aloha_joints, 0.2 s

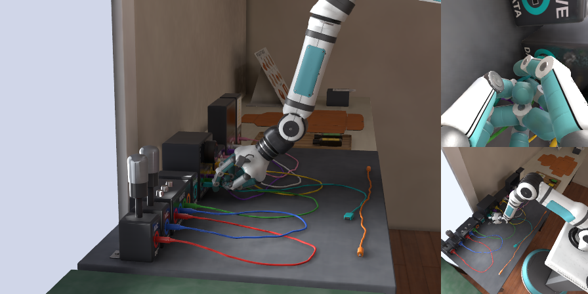R joints -4 67 97 7 -31 68, 731 35 29, 73 -1 -68, 22 -94 25, 18, tips 0 15 123, 14 -7 146, 8 14 144, 16 -11 102, 22 8 79. Torso joints 813. Base. Camera 407 1730 519, 18 -96 -21, -98 -19 0
[-0.073, 1.173, 1.692, 0.116, -0.543, 1.185, 0.11, 0.000, 0.015, 0.123, 0.014, -0.007, 0.146, 0.008, 0.014, 0.144, 0.016, -0.011, 0.102, 0.022, 0.008, 0.079, 0.813, 0.000, 0.000, 0.000]

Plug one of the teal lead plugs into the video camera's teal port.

[-0.072, 1.175, 1.684, 0.116, -0.541, 1.185, 0.19, 0.000, 0.028, 0.101, 0.022, 0.000, 0.150, 0.015, 0.008, 0.147, 0.012, -0.017, 0.094, 0.020, 0.007, 0.094, 0.813, 0.000, 0.000, 0.000]
